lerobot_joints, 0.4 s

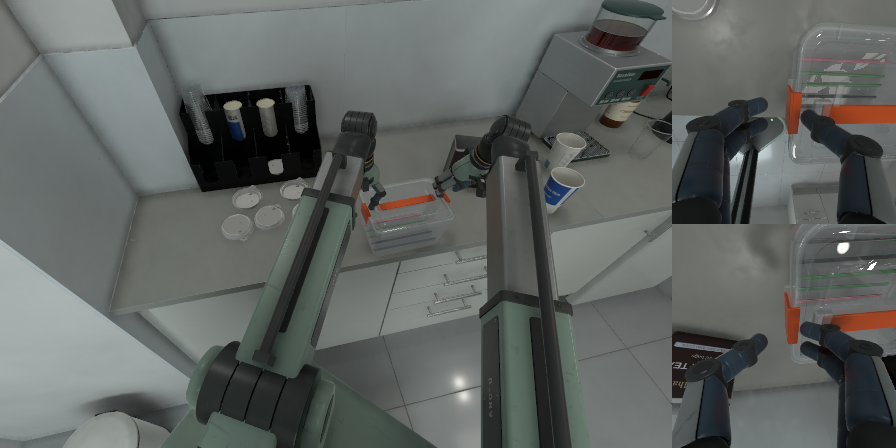R joints -19 97 245 14 -82 -119, 716 118 148, 17 31 -93, -74 67 9, 33, tips 0 -26 145, 12 24 146, -12 25 147. L joints 16 101 73 5 -98 121, 531 285 143, 7 -6 -100, 72 -69 9, 33, tips 0 26 145, 12 -24 147, -12 -24 147. Torso joints 681. Camera 24 42 748, 54 34 -77, 54 -84 0
{"right_j1.pos": -18.7, "right_j2.pos": 97.3, "right_j3.pos": 244.9, "right_j4.pos": 14.0, "right_j5.pos": -81.9, "right_j6.pos": -118.5, "right_grip.pos": 26, "right_thumb_x.pos": 0.0, "right_thumb_y.pos": -25.7, "right_thumb_z.pos": 145.4, "right_index_x.pos": 11.5, "right_index_y.pos": 24.1, "right_index_z.pos": 146.0, "right_middle_x.pos": -11.5, "right_middle_y.pos": 24.6, "right_middle_z.pos": 146.7, "left_j1.pos": 15.7, "left_j2.pos": 101.2, "left_j3.pos": 72.6, "left_j4.pos": 4.6, "left_j5.pos": -98.4, "left_j6.pos": 121.5, "left_grip.pos": 26, "left_thumb_x.pos": 0.0, "left_thumb_y.pos": 25.9, "left_thumb_z.pos": 145.4, "left_index_x.pos": 11.5, "left_index_y.pos": -24.3, "left_index_z.pos": 146.8, "left_middle_x.pos": -11.5, "left_middle_y.pos": -24.3, "left_middle_z.pos": 146.8, "t1.pos": 681.4}

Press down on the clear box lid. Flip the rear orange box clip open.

{"right_j1.pos": -18.8, "right_j2.pos": 97.1, "right_j3.pos": 244.9, "right_j4.pos": 13.8, "right_j5.pos": -81.7, "right_j6.pos": -118.7, "right_grip.pos": 26, "right_thumb_x.pos": 0.0, "right_thumb_y.pos": -25.9, "right_thumb_z.pos": 145.5, "right_index_x.pos": 11.5, "right_index_y.pos": 24.9, "right_index_z.pos": 146.9, "right_middle_x.pos": -11.5, "right_middle_y.pos": 24.9, "right_middle_z.pos": 146.9, "left_j1.pos": 17.6, "left_j2.pos": 101.3, "left_j3.pos": 64.3, "left_j4.pos": 4.4, "left_j5.pos": -99.0, "left_j6.pos": 119.6, "left_grip.pos": 26, "left_thumb_x.pos": 0.0, "left_thumb_y.pos": 25.7, "left_thumb_z.pos": 145.5, "left_index_x.pos": 11.5, "left_index_y.pos": -24.7, "left_index_z.pos": 147.0, "left_middle_x.pos": -11.5, "left_middle_y.pos": -24.7, "left_middle_z.pos": 147.0, "t1.pos": 680.9}
